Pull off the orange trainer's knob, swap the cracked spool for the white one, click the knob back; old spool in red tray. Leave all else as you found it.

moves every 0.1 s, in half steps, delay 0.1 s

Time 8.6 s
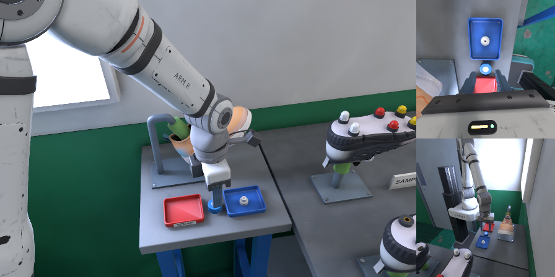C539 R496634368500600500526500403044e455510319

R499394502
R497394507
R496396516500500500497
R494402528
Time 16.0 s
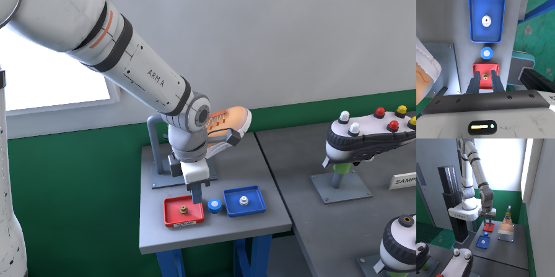C539 R488634367500600500526500403024e450507316

R597500516
R582500514
R565500510
R538500506
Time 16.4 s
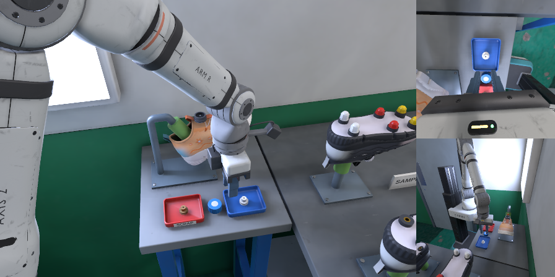C539 R507633370499600500526500403024e460512321

R518500503
hold
hold
R500500500
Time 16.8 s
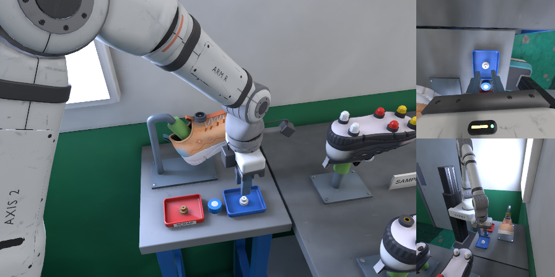C539 R513633371500600500526500403024e463513322

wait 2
R500518500
R502536501
R504548501
R504546500
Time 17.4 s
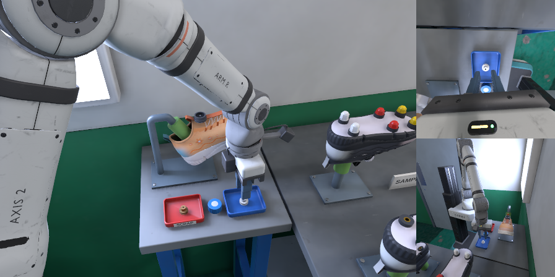C539 R513638371500600500526500403024e464514324

R503532499
R500516500
R500504500
hold
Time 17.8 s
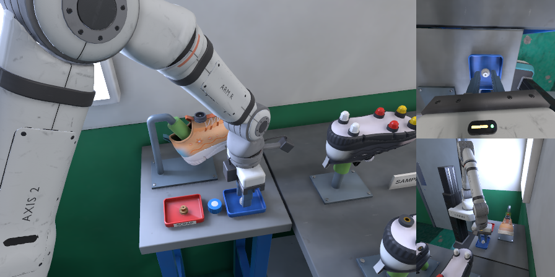C539 R513644371500600500526500403024e468517327

R500500500500500500483
hold
hold
hold
hold
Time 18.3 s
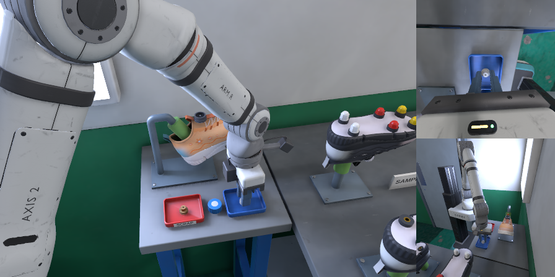C539 R513644371500600500526500403014e468517327

hold
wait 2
R500472500500500500490
R500440500
R500408500
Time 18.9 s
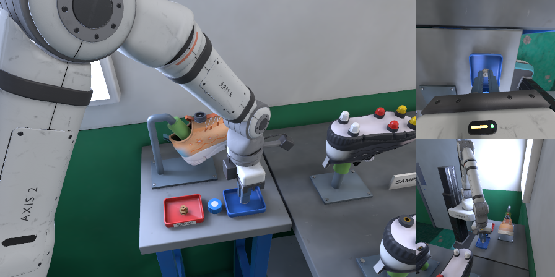C539 R513641371500600500526500403010e467517326

R500394500
R497384501
R494382504
R489384513
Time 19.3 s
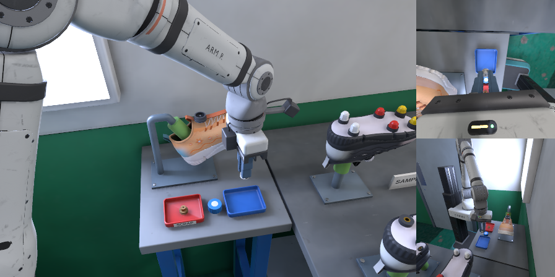C539 R513619372500600500526500403010e458510318

R482392525
R466406543
R451424560
R438452577
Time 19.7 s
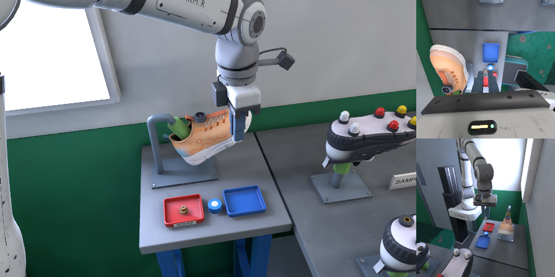C539 R508598378500600500526500403010e451506313

R432480587
R431500589
R436508583
R452524559
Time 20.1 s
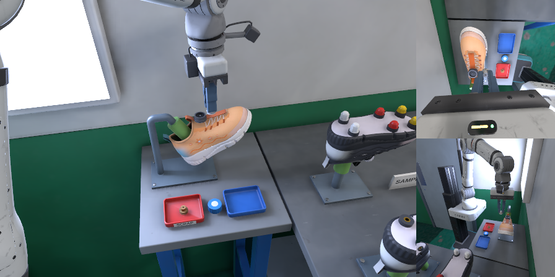C539 R494594395500600499526499403010e448508318

R473538532
R491534513
R499516504
hold
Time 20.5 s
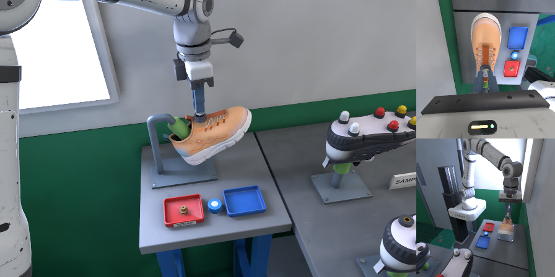C539 R489600402500600500526500403010e448510324

hold
hold
R500504500
R500510500
R500516500
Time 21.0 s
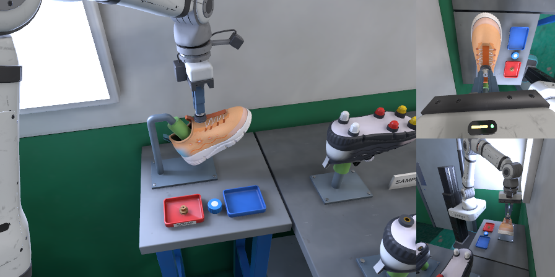C539 R489600402500600500526500403010e448510324

R500516500
R500510500
R500504500
hold
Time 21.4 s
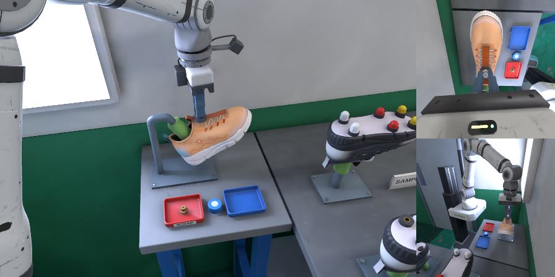C539 R489603402500600500526500403010e448510325

hold
R500502500500500500512
R500500500
hold
R499496497500500500513
R500474494
R502454484500500500521
R510456450
R518474415500500500512
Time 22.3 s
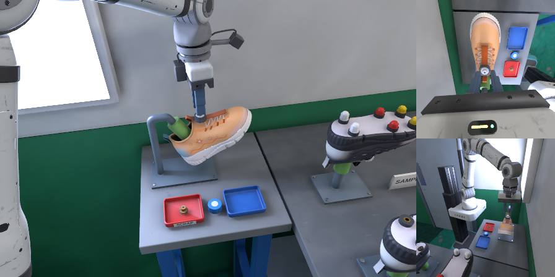C539 R489598400500600500526500403026e447509323

R524496393
R522514393500500500506
R519542407
R517568423
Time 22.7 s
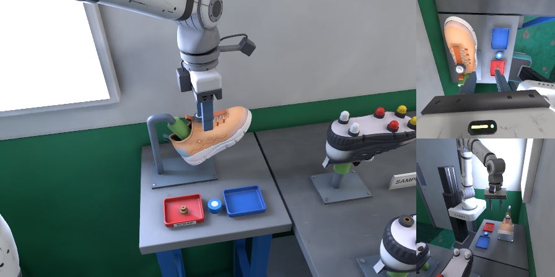C539 R493596381500600500526500403044e443504310

R512590447
R508602467
R505608482
R502608490
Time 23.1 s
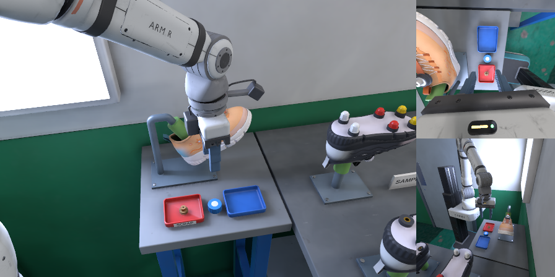C539 R496613369499600500526500403044e445505309

R501596496
R500576500
R500544500
R500520500
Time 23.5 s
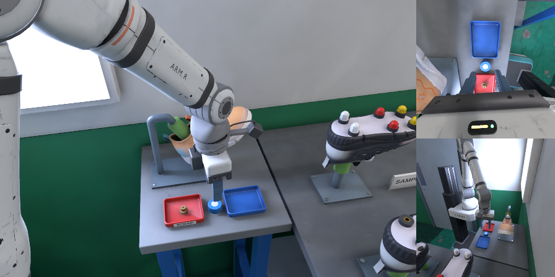C539 R496633368500600500526500403044e453509317

hold
hold
hold
hold
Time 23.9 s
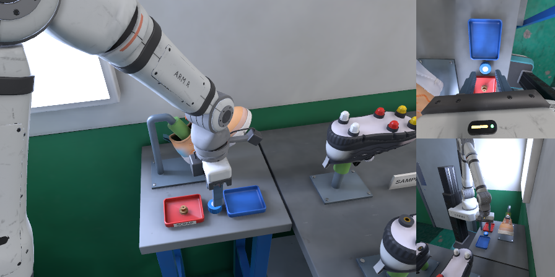C539 R496635368500600500526500403044e454509319

R499518502
R499536502
R500548500
R500546500
R498532499
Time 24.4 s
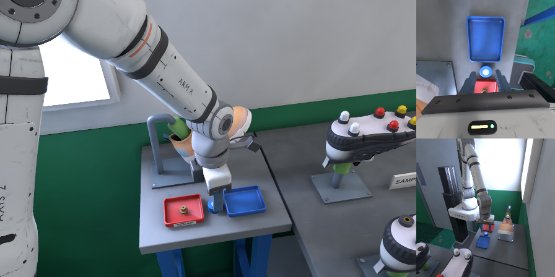C539 R496641368500600500526500403044e457511322

R500516500
hold
hold
R500500500500500500476
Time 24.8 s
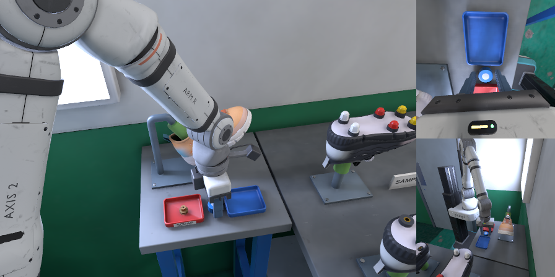C539 R496646368500600500526500403044e459513325

hold
hold
hold
hold
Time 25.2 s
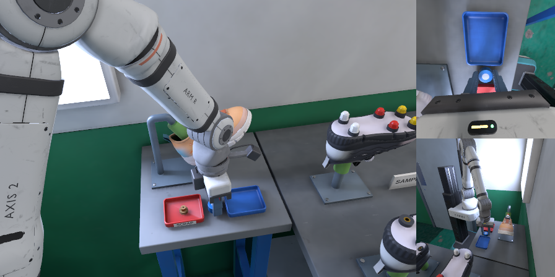C539 R496646368500600500526500403032e459513325

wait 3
R500472500
R500442500
R498410499
R498396499
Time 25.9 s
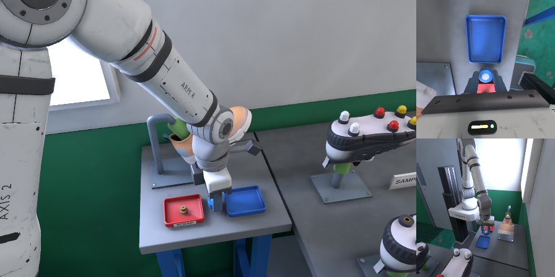C539 R496640368500600500526500403031e457511322

R499386502
R499384504
R498386512
R496390522
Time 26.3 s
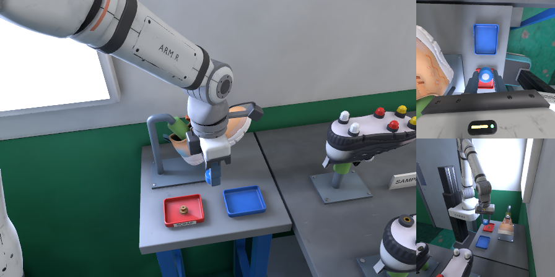C539 R496618368500600500526500403031e447505310

R492400544
R488414564
R481442587500500500500
R480470602
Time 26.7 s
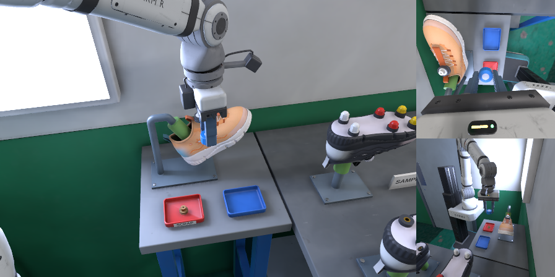C539 R494597376500600500526500403031e443504307

R478494607
R482510598
R487528568
R493540536
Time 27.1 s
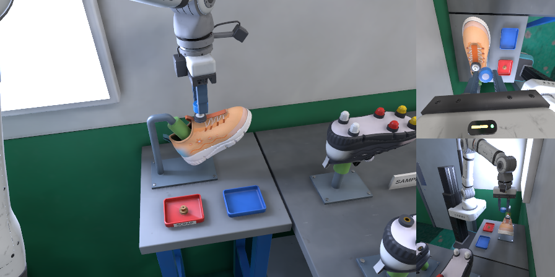C539 R490594397500600499526499403031e446508320

R497534514
R499516504
R500504500
hold
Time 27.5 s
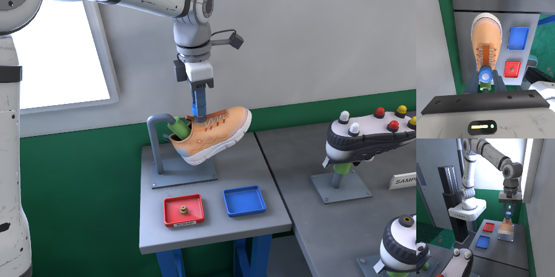C539 R489600402500600500526500403031e448510324

hold
hold
R500504500
R500510500
R500518500
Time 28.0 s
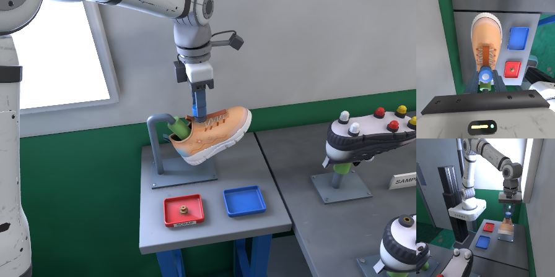C539 R489601402500600500526500403031e448510325

R500524500
R500526500
R500528500
R500530500
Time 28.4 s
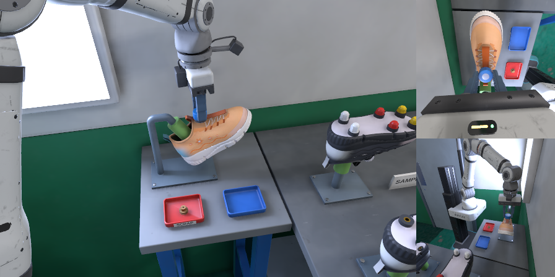C539 R489603402500600500526500403031e448510326

hold
hold
hold
R500516500
R500504500
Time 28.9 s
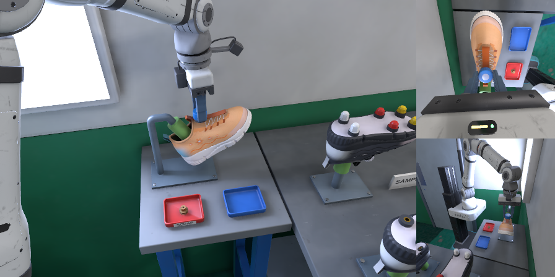C539 R489604402501600501526501404031e448510325

R500500500
R500496500
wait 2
R500496500500500500515
R500498500
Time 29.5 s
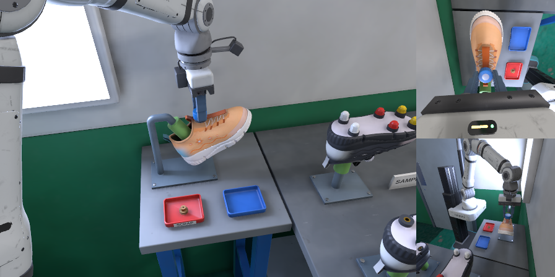C539 R489604402500600500526500403031e448510325

hold
hold
R498500499
R498494499500502500506
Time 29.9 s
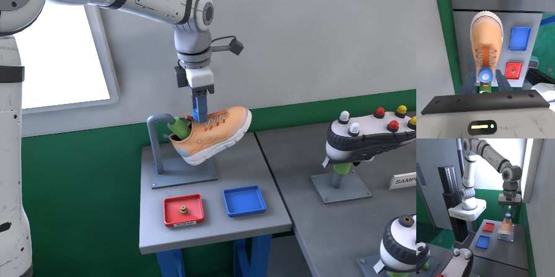C539 R489603402500600501526500404046e448510325

R498470499
R501440498500500500511
R501410498
R501394498500500500509
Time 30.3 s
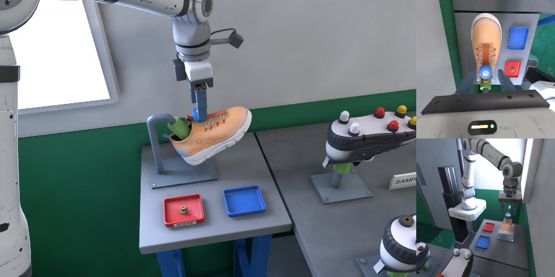C539 R489598402500600500526500403061e447509323

R500402500
R500422500
R500454500
R500480500
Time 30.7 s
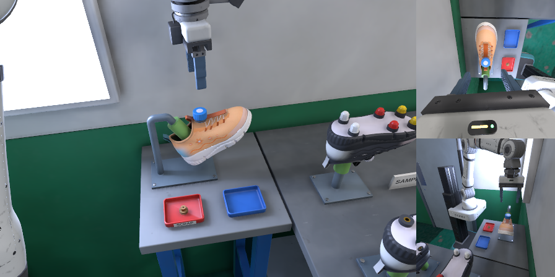C539 R489578402500600501526501403070e445508320

hold
hold
hold
R500500500
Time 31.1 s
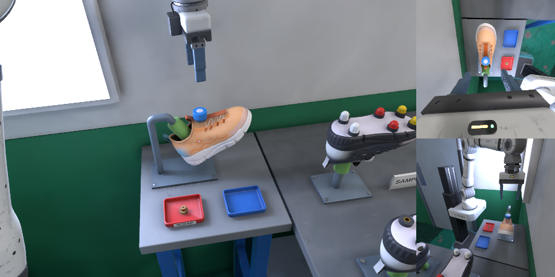C539 R489576402500600500526500403070e445507320

hold
hold
hold
hold
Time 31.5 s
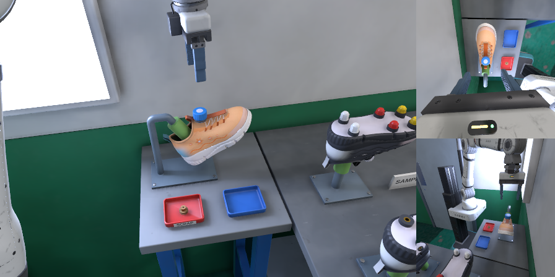C539 R489576402500600500526500403070e445507320

hold
hold
hold
hold
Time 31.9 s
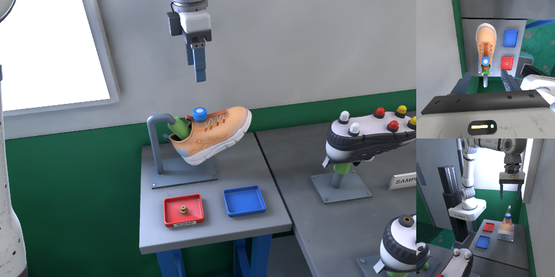C539 R489576402500600500526500403070e445507320

done
